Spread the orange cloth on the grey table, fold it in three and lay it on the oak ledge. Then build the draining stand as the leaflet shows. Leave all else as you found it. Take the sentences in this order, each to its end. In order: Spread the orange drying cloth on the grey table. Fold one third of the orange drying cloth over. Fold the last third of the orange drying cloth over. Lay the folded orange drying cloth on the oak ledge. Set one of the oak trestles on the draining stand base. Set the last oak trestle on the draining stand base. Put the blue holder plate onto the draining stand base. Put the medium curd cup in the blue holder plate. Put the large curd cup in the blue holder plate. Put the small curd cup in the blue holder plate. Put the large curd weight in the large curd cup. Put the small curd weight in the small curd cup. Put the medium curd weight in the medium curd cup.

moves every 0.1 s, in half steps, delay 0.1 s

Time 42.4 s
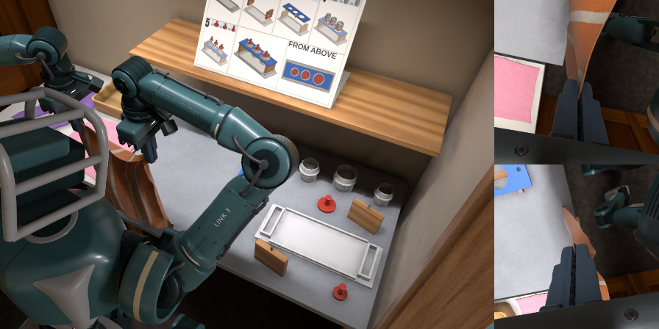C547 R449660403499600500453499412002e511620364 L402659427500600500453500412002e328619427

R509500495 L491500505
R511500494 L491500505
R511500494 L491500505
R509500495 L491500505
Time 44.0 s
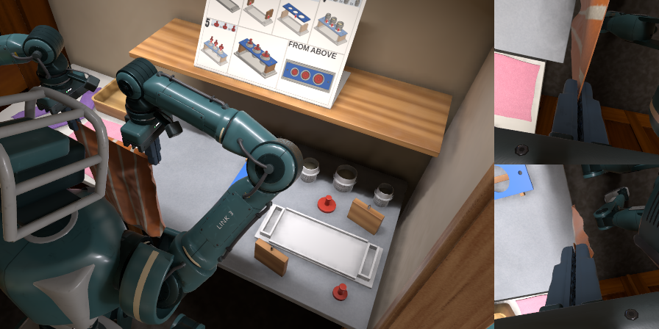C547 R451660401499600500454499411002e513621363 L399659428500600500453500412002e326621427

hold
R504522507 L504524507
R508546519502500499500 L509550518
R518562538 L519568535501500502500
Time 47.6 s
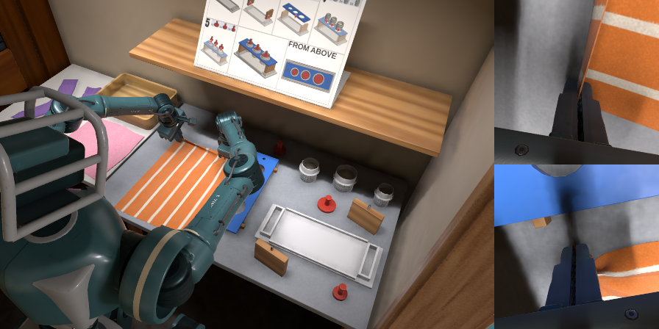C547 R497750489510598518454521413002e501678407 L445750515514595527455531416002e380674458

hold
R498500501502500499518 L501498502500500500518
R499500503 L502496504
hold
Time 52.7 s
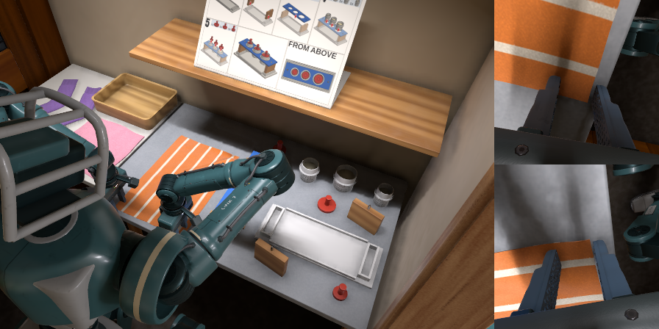C547 R455752415502600504455505411033e516661394 L403752440502600504456505411033e339662457

hold
R502506504500500500503
hold
hold
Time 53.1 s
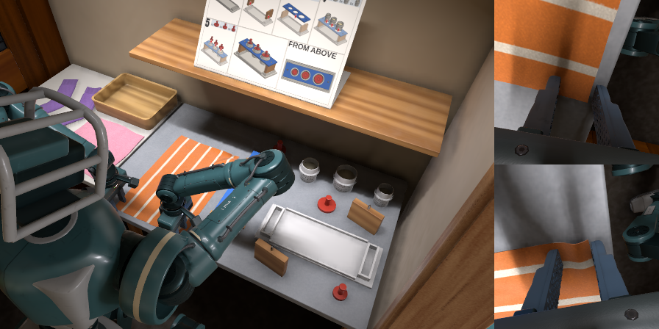C547 R455752415502600504455504411031e516661394 L403752440502600504456505411033e339662457

hold
hold
R501506502500500500490 L502506499500500500467
R503506501500500500490
R502506499500500500490
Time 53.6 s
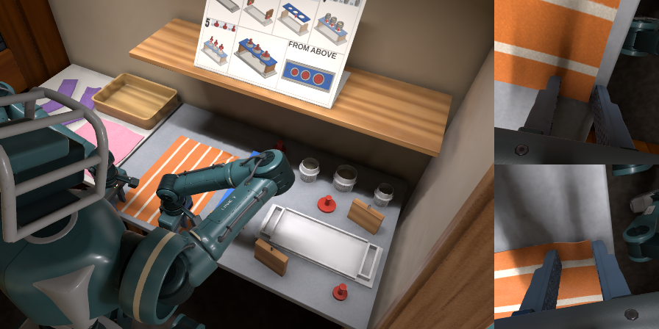C547 R455752416502600504455505411024e516662394 L403752440502600504455505411024e339662457

R501506497500500500490
R501506497500500500490
R501506497498500501493 L499506498
hold
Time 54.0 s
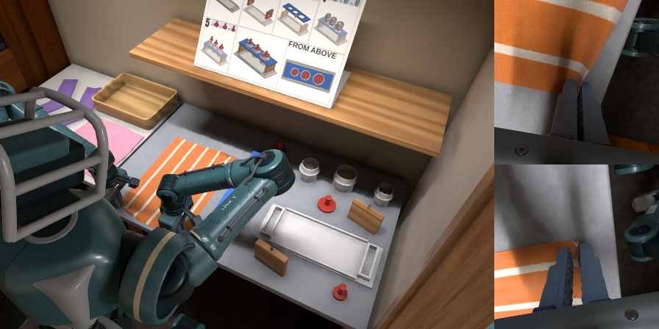C547 R455752416502600505455506411008e516661394 L404752440502600505455505411002e339662458

hold
R496498488494500501500 L493498488493500504500
R488490474490500503500 L487488475489500506500
R477488458493500504495 L478486459491500505500
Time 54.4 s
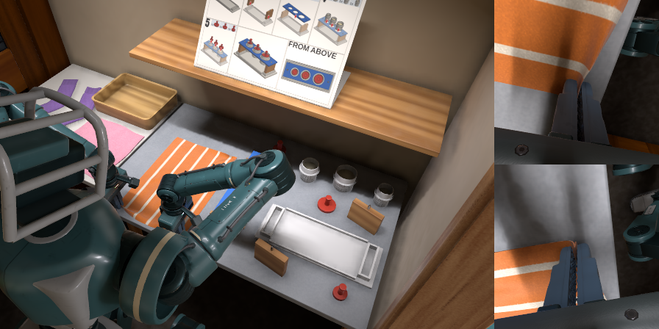C547 R455752415502600503455504411003e516661394 L403752439501600503455503411002e339662457

R471490445496500502500 L471490445
R472494444 L471496445
R477496453e483494514 L475496454
R486498474 L486498474
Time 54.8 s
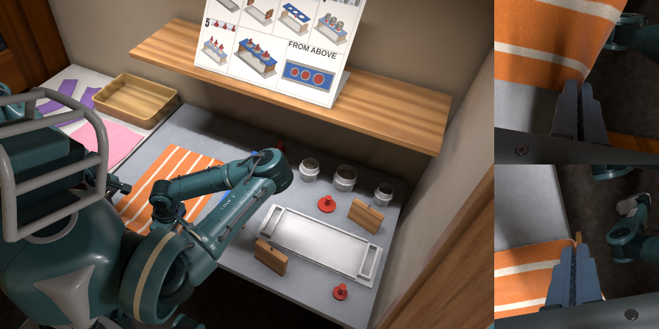C547 R450750405500600500455500411002e515661395 L398750429500600500455500410002e337662457

L494500489
hold
hold
hold
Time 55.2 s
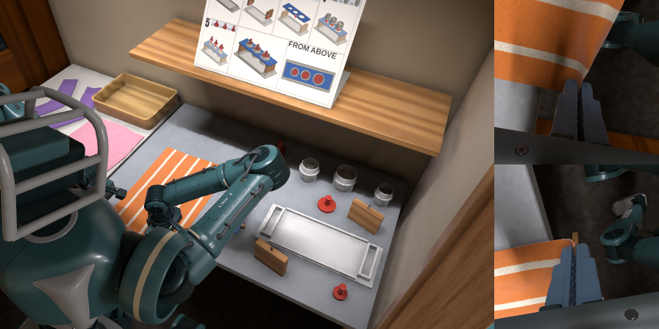C547 R448750401500600500455500411002e513660396 L396750426499600499456499410002e336662457

R508484514 L508484514
R516466530498500501500 L517466532498500501500
R525460550493500504500 L526460552493500504500e498470492
R532464564488500507500 L532464564488500507500
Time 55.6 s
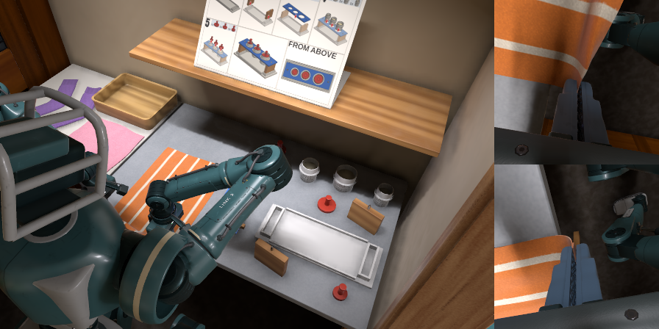C547 R450745405500600499455499411002e517657393 L398745430499600498455498411002e336658456

R537468573483500507500 L539468572484500509500
R538472575483500507500 L540470574482500509500
R537480573481500510500 L538482575481500510500
R537492573479500511500 L537494573481500510500
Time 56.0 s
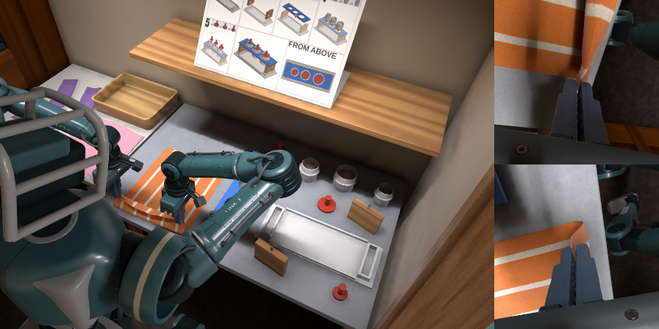C547 R457738420494599487456486411002e520659390 L406738445493599487456485411002e341658457

R535510570477500512500e487532523 L536510571479500511500
R533522566477500512500 L535522570475500513500
R532530564476500511500 L533530566475500513500
R532532564476500511500 L532532564477498512500
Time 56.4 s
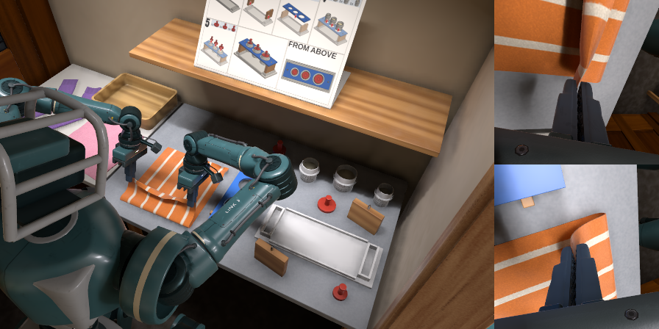C547 R465740434485594471458467416002e516668396 L414741459484594470458466416002e355665460

R529532557479500511500 L529532557481498510500
R527532549484500509500 L526532552484500509500
R522530541489500506500 L521530543489500506500
R517526532493500504500 L516526534493500504500
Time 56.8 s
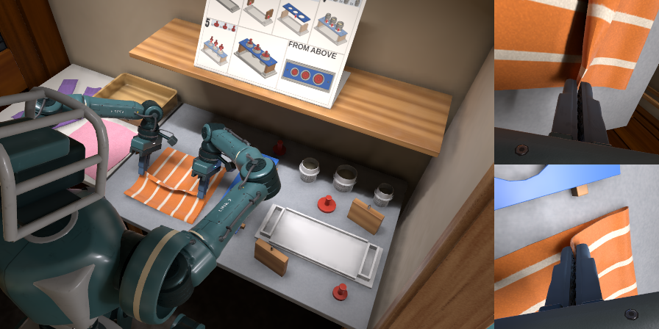C547 R471747446478588457461452421002e507678403 L420747471478588457461452422002e371676460

R509516518 L509516520
hold
R500500500 L500500500501500502500
hold
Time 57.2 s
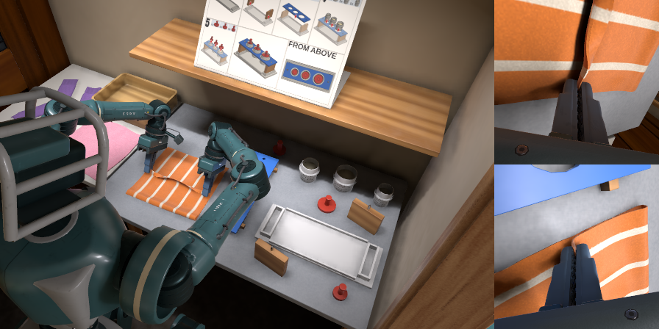C547 R473750449477587456462450422002e505680405 L421750474477586455462450423002e375678459

hold
hold
R501498502498500501518 L498498501500500500518
L499498503
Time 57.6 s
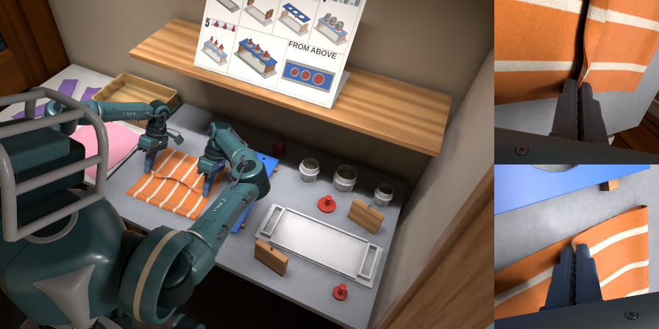C547 R473749449477587455462450422005e505680405 L421750474476586455462449422006e375678459

L501498502
R501496502 L503496501
R507482512e490484507 L506482511
R510462522e486474508 L511462521
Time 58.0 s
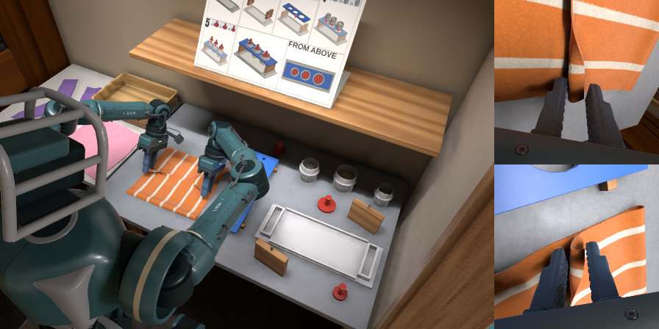C547 R473748450477586455462449423020e504679405 L422748475476586455462449423020e376678459

R512450526e485478510 L513452525
R512456523 L512456523
R508474514 L508472514
R503490505 L503490505
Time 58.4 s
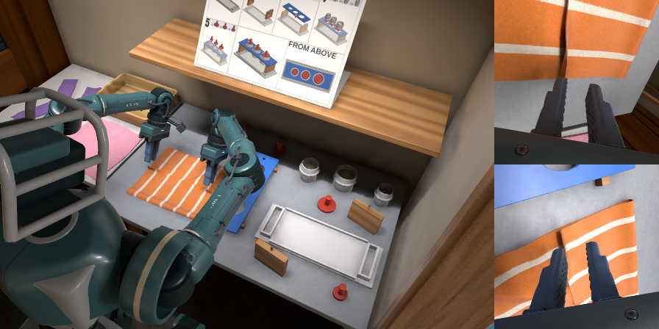C547 R475739454477586455462449423020e501676407 L424740479476586455462449423020e380675458

hold
hold
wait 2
R507494512506500494500 L508496514507500496503
R513488529514500492505 L515490528514500492505
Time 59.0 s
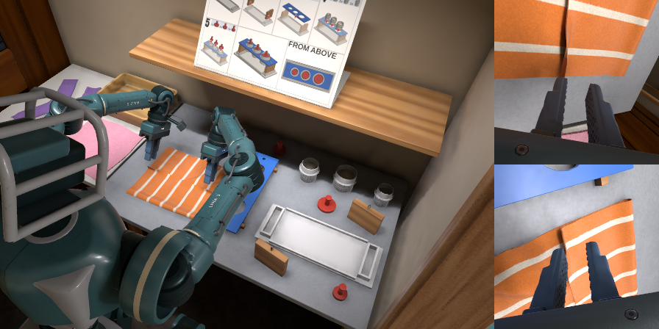C547 R475739454477586455462450422020e501676407 L424739479476586455462450422021e380675458

R522484545523500488500 L524486544521500489500
R526488552526500486508 L530488552526500486505
R530496559530500484500 L534496559530500484500
R530510559529500487500 L532508560530500484500e512488496
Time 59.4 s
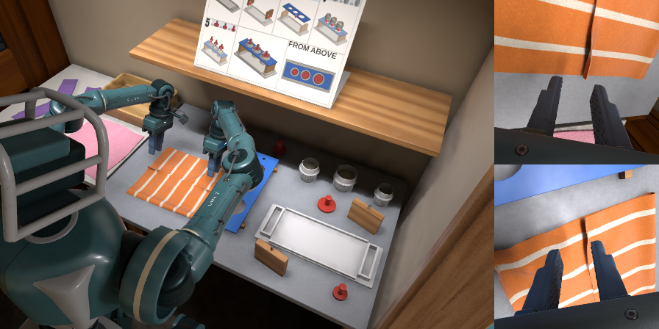C547 R480736464485594470458467416030e500672408 L429737489484594470458466416030e382672458

R529522557529500487500 L530522556528500485500e510498497
R526530552528498485500 L528528553529500487500
R520530541523498488500 L523530538523500488500
R513524529518500491500 L515524528518500491500
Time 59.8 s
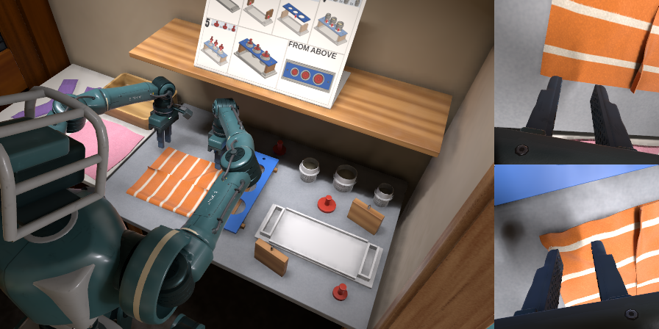C547 R486741475495599489456489411030e499673408 L436741500494599490456488411030e383673457

R509512516 L508514514
R503504505 L503504505504500498500
hold
hold
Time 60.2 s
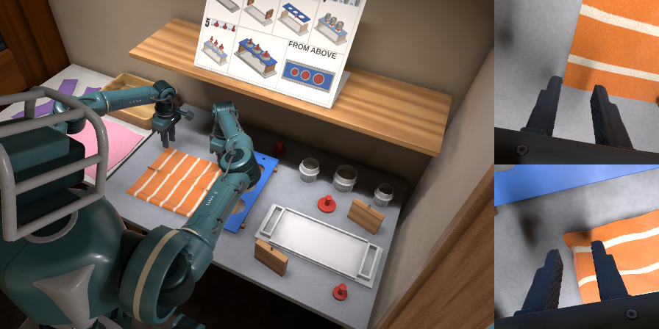C547 R487743478498600495456495411030e499674408 L437744503498600495456495410030e383674457

R498520501e496504500 L500516500502500499500
R496540500 L500532500
R496550500 L500542500
R497544499 L500540500
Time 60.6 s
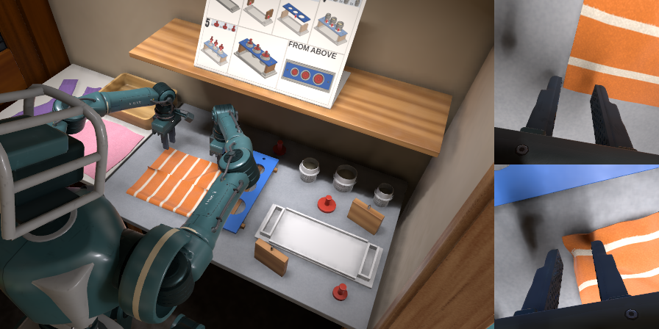C547 R487748478498600495456495411030e497677409 L437748503498600496456496410030e383676457

R500524500 L502522499
R499512498
R499512498500500500500 L501502502
hold
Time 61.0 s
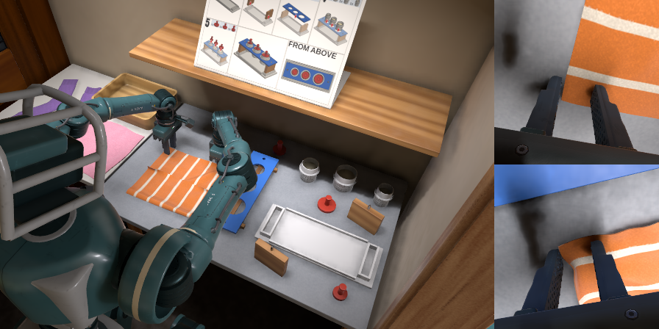C547 R487751478499600496456496411030e497678409 L437752502498600496456496410030e384678457

hold
hold
hold
L499502503
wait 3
R499510498 L501504502
R499508498 L501506502
L501508502
hold
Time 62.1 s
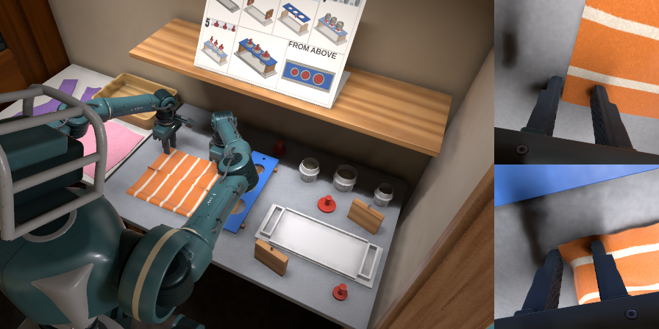C547 R487751478499600497455496411030e498678409 L437752503498600496456496410030e384678457

hold
R499506498498500501470 L501508502500500500470
R501506497 L503508501
hold
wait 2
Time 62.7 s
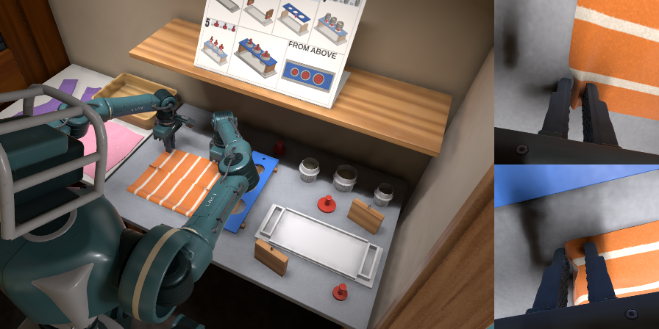C547 R487751478499600496455496411009e498678409 L437752503498600496456496410004e384678457

hold
hold
R503514501
hold
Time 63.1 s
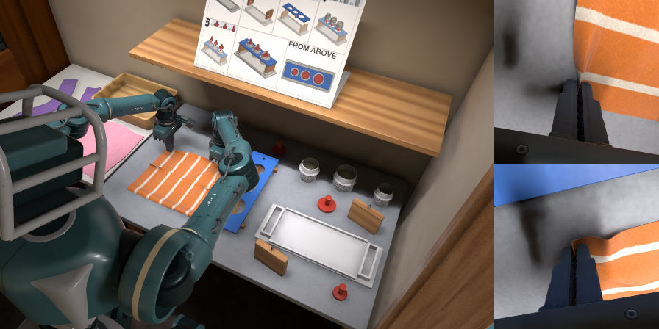C547 R487751478498600496456496411003e498678409 L437752503498600496456496410002e384678457

hold
hold
R496492488504500498500 L494486489504500500500
R488472474507500496500 L488462477508500498500
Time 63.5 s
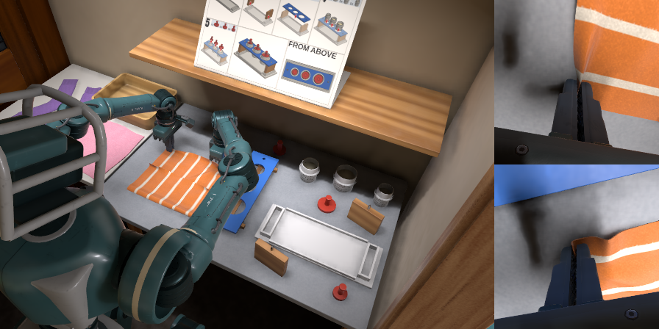C547 R486750477498600497456497410002e500676408 L437751502498600497456497410002e382676457

R479462457511500494500 L478450459511500494500
R471456445514500492500 L471452445514500492500
R467458434518500491500e548432458 L465460435516500491500
R462464425518500491500 L462464425517500489500
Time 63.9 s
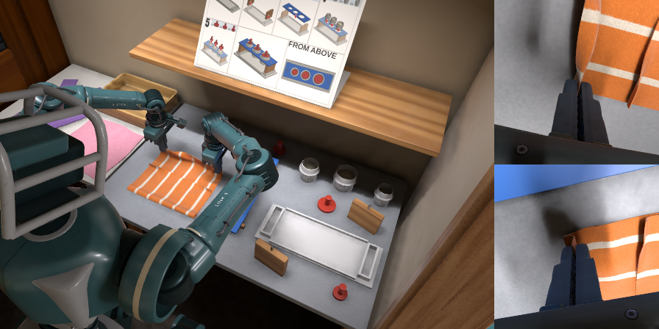C547 R481742467504600507456508411002e511665400 L431741492503600508456509411002e364662460

R457476421521500489500 L457478421520502487500
R456492419525500487500 L457494421525502487500
R458510423526500486500 L459514424526500486500e433488490
R461526428526500486500 L461526428526500486500e439516496
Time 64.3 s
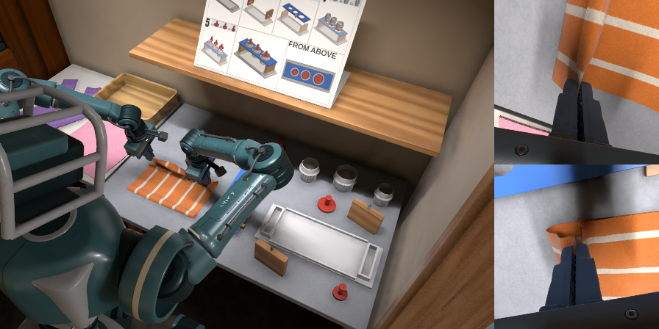C547 R472740451514596524457528414002e515655394 L423739476513596525457528414002e349653458

R464534433526500486500 L464534433525500484500e448542501
R466534437525500487500 L467534438525500487500e461548503
R471532445519500490500 L473530446519500490500e472540504
R474528455514500492500 L476528456514500492500e488534502
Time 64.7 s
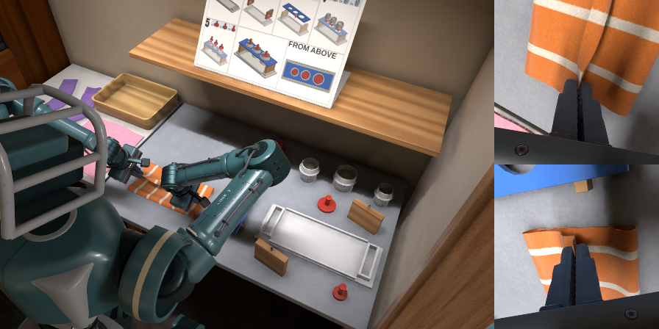C547 R465747438522589540461546420002e512657397 L416746463522589540461546420002e340662458

R482518471510500497500 L485520472509500495500
hold
R499502498
hold
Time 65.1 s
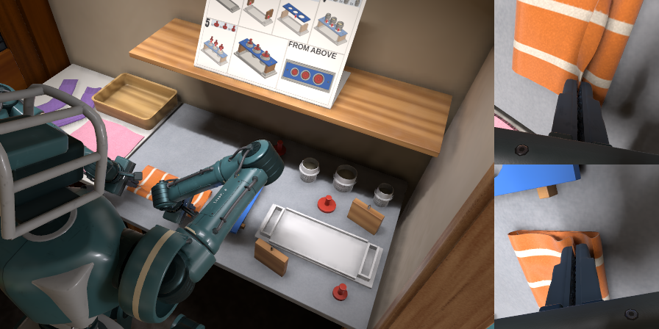C547 R463749434524587544462550422002e510659399 L414749460524587544462550422002e339665458

hold
hold
L500500500
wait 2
R500500500500500500518 L499498498500500500518
Le493510499
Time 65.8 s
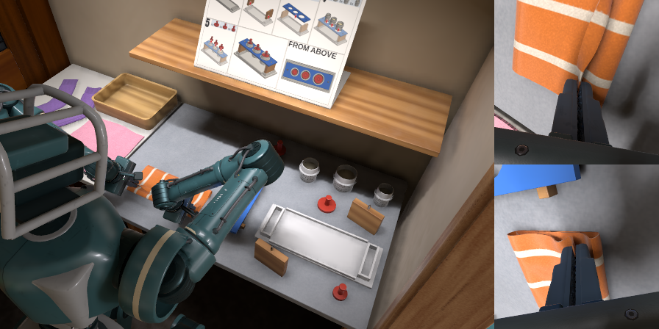C547 R463749434524587544462550422004e510659399 L414748460523587544462550422009e339665458

R500498500 L499498498
R499496498 L499496498
R495482487499500498500 L494478489e482500496
R490462478 L490460481
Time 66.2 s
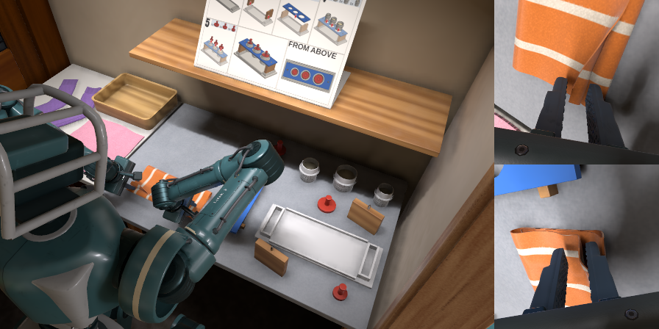C547 R463748434524587544462550422020e510659399 L413748459523587544462550422020e338666458

R487450475e495460491 L487452475
R489454479 L489456479
R493474488 L492474486
L497490495500500500500
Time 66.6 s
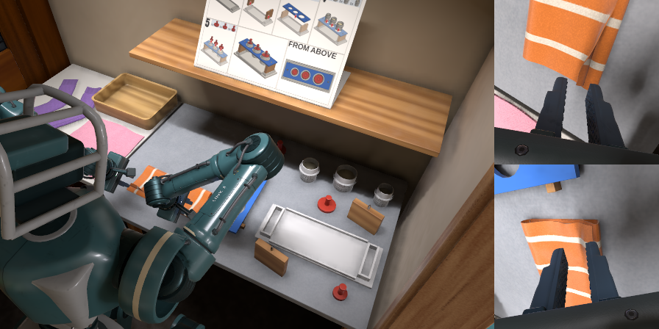C547 R460739429524587544462550422020e509652397 L411738454524587544462550422020e333662456

R500500500 L500500500
hold
R498498496498500501505 L500502500500500500506
R490492481493500504500 L501502502493500504500
R479486461486502508512 L505504504486500508508
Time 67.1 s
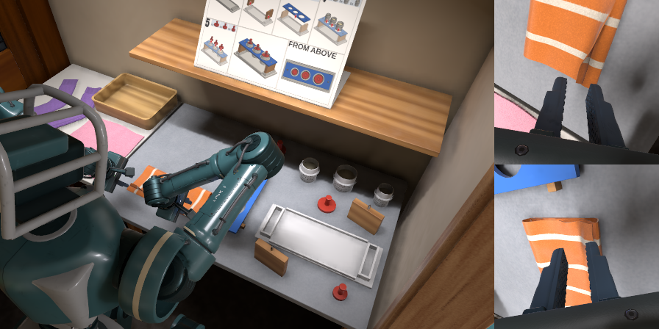C547 R460739429524587543462549422023e509651397 L411738454524587544462550422026e333662456

R466476441480502513500 L507506505479502511500
R463474436475502516514 L507508505475502516514
R482490475472502515500 L507506505473502517500
R508510527470502516500 L510506506472502515500
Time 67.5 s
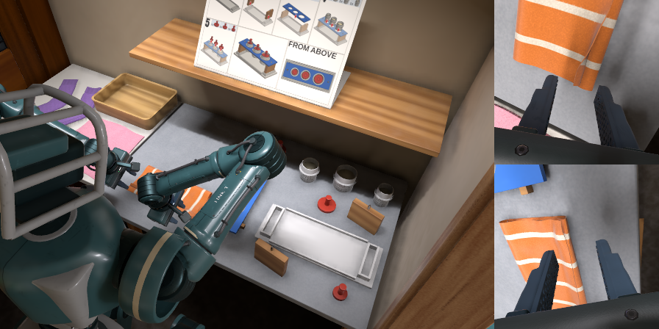C547 R453734417516594529457533416047e512649394 L412740455515595529457533416047e336660457

R524524562470502516500 L510508506472502515500e526492506
R531528570473502517500 L507508505472502515500
R529524557478502514500 L505504504477502512500
R522518541484500509500 L504502503484500509500
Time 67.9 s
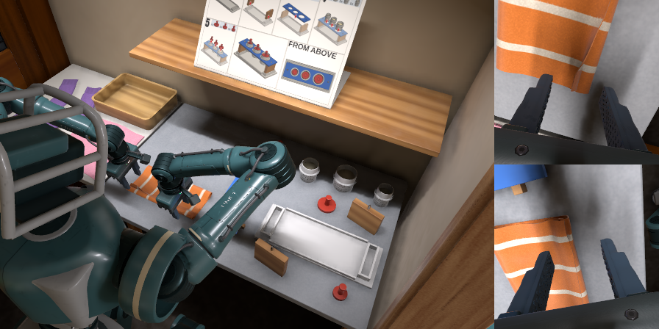C547 R458739429504600509453510412048e517657392 L414741457505599509453511412048e341659458

R510510522493500504500 L503502501491500505500
hold
R500500500 L500500500
hold
